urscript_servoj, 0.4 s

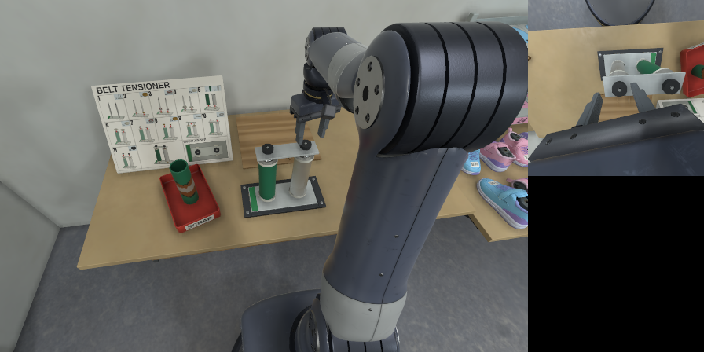R joints 6 24 80 0 76 159, 497 -47 274, 0 -1 -100, -25 97 -1, 54. Torso joints 469. Base. Head -8 51. Camera 17 143 729, 62 -9 -78, -14 -99 0
servoj([0.1047, 0.4177, 1.3993, -0.0060, 1.3266, 2.7832])
rq_move(129)
set_torso([0.469])
set_base([0.000, 0.000, 0.0000])
set_head([-0.1398, 0.8901])

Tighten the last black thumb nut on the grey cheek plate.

servoj([0.2784, 0.2692, 1.4537, -0.0056, 1.4180, 2.6885])
rq_move(70)
set_head([-0.1417, 0.8889])
